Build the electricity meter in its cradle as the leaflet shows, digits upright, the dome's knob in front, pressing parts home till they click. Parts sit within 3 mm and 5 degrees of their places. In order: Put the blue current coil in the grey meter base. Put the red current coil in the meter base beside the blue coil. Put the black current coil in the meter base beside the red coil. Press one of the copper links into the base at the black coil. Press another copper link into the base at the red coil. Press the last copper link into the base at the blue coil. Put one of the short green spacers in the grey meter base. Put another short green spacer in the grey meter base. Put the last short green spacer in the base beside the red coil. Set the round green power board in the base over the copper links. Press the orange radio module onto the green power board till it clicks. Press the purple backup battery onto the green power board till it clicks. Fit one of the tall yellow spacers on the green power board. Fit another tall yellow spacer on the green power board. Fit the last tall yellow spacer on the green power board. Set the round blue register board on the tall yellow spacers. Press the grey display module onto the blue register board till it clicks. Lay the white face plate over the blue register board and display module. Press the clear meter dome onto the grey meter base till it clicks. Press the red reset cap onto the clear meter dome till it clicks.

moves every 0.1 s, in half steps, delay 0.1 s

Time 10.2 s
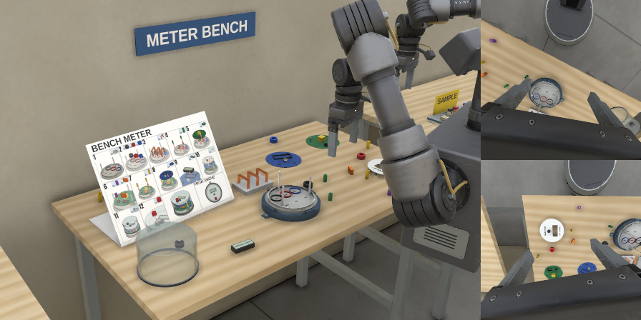C525 R632639678500600500438500422110e691563654 L570651593500600500437500422110e559554531

hold
R500496500 L500496500
R500488500e500488500 L500488500e500488500
R500476500e500476500 L500476500e500476500
R499464499e500464500 L500464497e500464500
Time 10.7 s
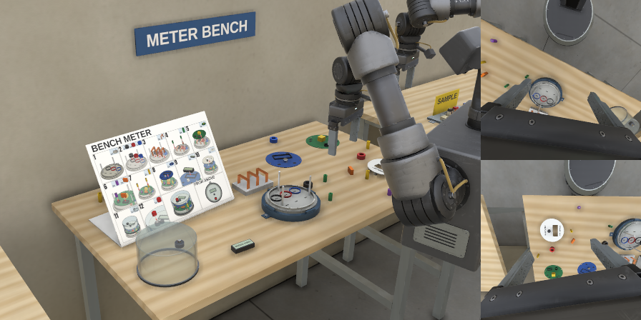C525 R632637678500600500438500422110e691560654 L570648593500600500437500422110e559552531

R500454497e499458499 L500456497e501458499
R501446499e500452494 L500446500e503454494
R500450500e498454496 L500450500e503456497
R500456500e500458500 L500456500e500458500
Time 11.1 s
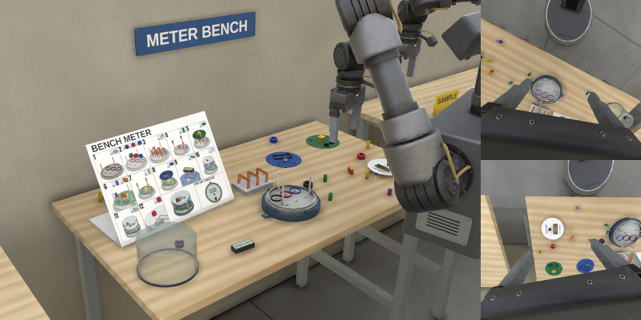C525 R632626678500600500437500422110e691551653 L570638593500600500437500422110e560543530

R500460500e500458500 L500460500e499458501
R500460500e500458500 L500460500e499458501
R500458500e500458500 L500458500e500458500
R499458499e500460503 L500460500e499458501
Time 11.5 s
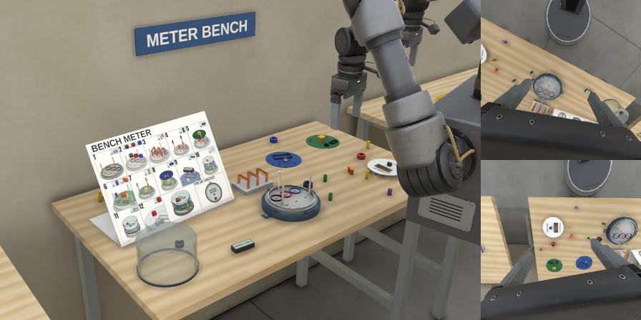C525 R632617678500600500438500422110e691542653 L570629593500600500437500422110e560534531

R499458499e501458501 L500460500e499458501
R500458500e500456500 L500458500e500456500
R500456500e501456499 L500454500e501456499
R501456499e500458500 L500456500e501458499
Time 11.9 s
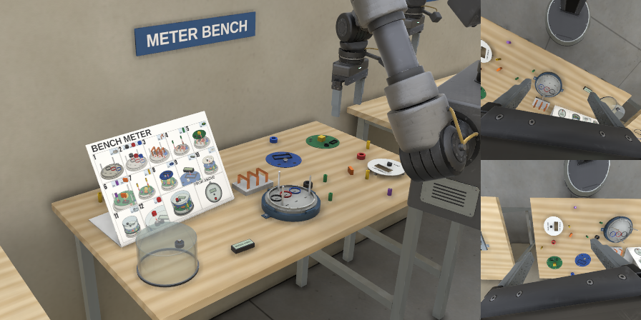C525 R632608678500600500438500422110e691533653 L570620593500600500437500422110e560525531

R501460499e500460500 L500460497e500460500
R500460500e500460500 L500460497e500460500
R500460500e500458500 L500460500e500460500
R500460500e500460500 L500460500e499460501
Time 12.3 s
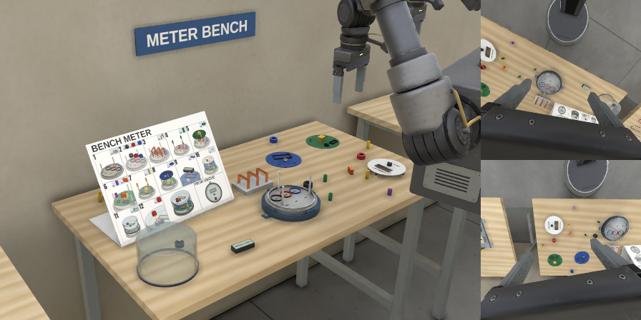C525 R632600678500600500438500422110e691524653 L570611593500600500437500422110e560516530

R500462500e500460503 L500464500e497460503
R500470500e500464508 L500472500e496462507
R499484499e502478507 L500484500e497476506
hold
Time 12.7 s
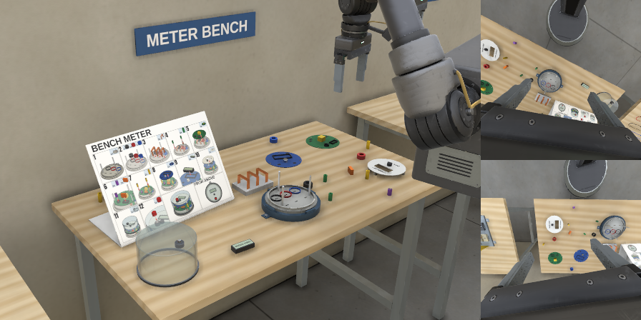C525 R632594678500600500438500422110e691517655 L570605593500600500438500422110e559509532

R500500500
hold
hold
hold
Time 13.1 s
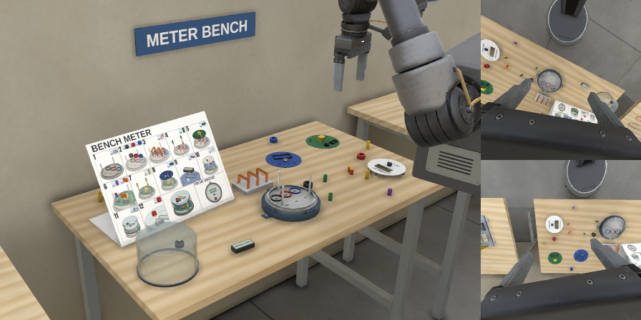C525 R632594678500600500438500422110e691517654 L570605593500600500437500422110e559509532

hold
R503498503
R509498505
R517500508500500503500
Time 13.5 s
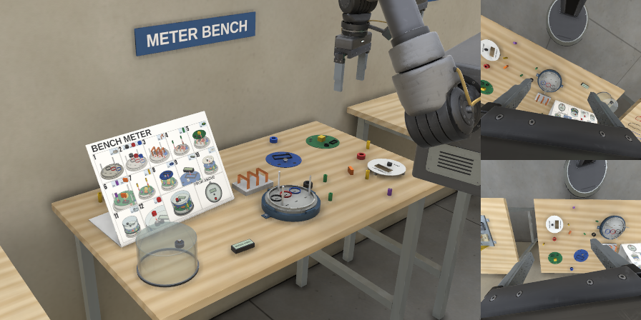C525 R633594679500600500438500422110e692517654 L570605593500600500437500422110e559509531

R526500513500502506500
R535500515499502507500e541510497 L501498499
R542502519499502507500e546510494
R548506519500500508500e554518495
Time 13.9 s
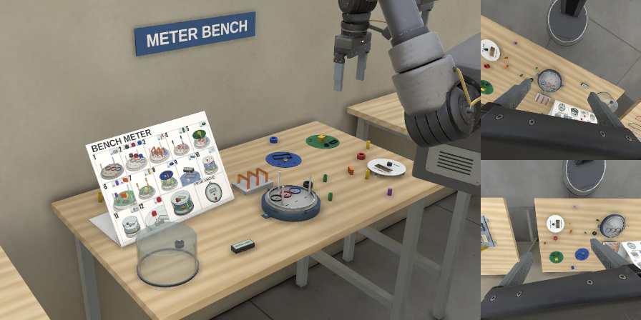C525 R639594682495600499437497423110e700519654 L570605593500600500437500422110e559508531

R550512519499500510500e561526499
R553518519498498511500e564532498
R556524519496498513500e566538498
R557532514496496513500e569546501
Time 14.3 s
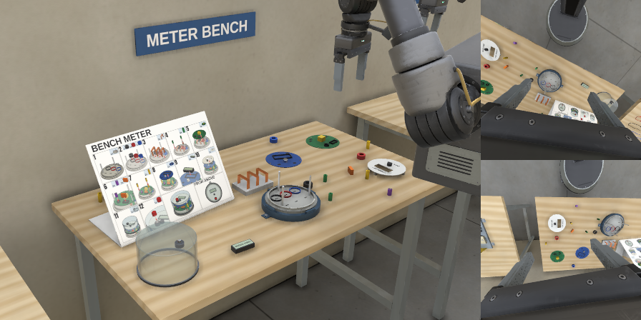C525 R651598686487599498438490422110e714526654 L570605593500600500437500422110e559509531

R554538509495494514500e568554502
R548548506494492516500e565562505
R540556501492488517500
R529564494492484517500
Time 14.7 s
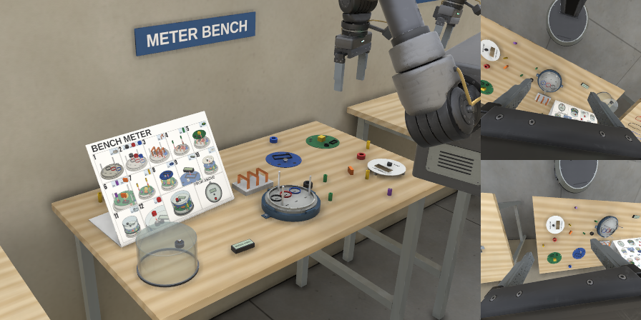C525 R661607688475596492445479419110e729540655 L570605593500600500437500422110e559508531

R518572489492482517500
R505576486492478517500e539592519
R489576482494474519500e527594524
R473576476495470520500e514596529
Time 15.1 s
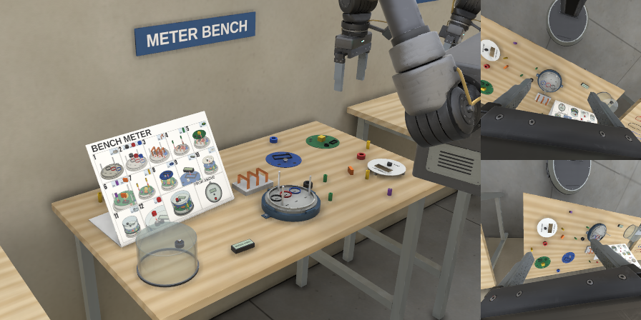C525 R663623685464591482462468413110e737559659 L570605593500600500437500422110e559509531

R460574469497466519500e500596535
R447570466498462520500e486594539
R437564462501458520500e471584541
R430556458504456517500e458574546
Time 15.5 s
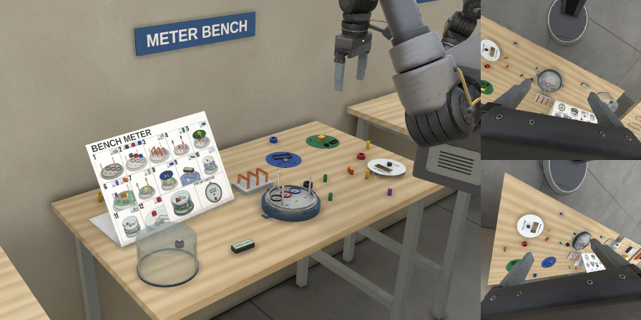C525 R652638678457585469493463407110e735579667 L570605593500600500437500422110e559509531

R424548455506452517500e444564549
R423540454509450517500e436556547
R424530455512448514500e430544547
R427524455513448512500e423522546
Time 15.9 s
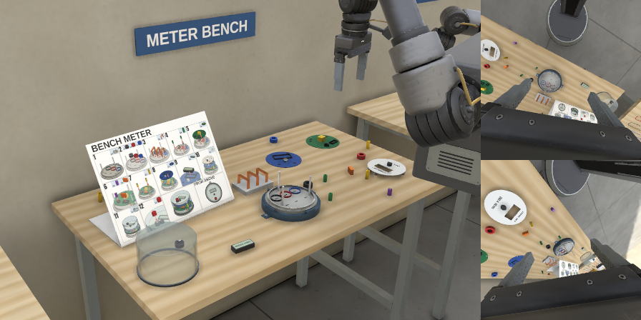C525 R636648668461583459530470410110e722591677 L570605593500600500437500422110e559508531

R432516459517446510500e416504542
R442510463520448508500e417492535
R449506467523448507500e418486531
R456502474524450506500e420474525
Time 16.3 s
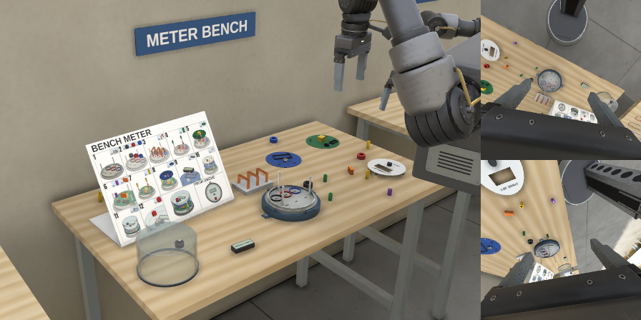C525 R623650661472586458565485426110e704590685 L570605593500600500437500422110e559509531

R464500483524452503500e423462522
R471498490526454502500e427450515
R479494497527456500500e432448509
R483490504527460497500e437446504
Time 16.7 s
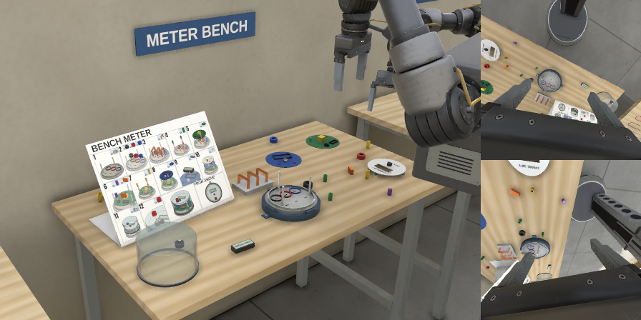C525 R617650658484593467587498451110e689581689 L570605593500600500437500422110e559508531

R488488510527464497500e442446499
R492488515525468496500e453442495
R497486516522470496500e457444491
R499484518521474495500e466448490
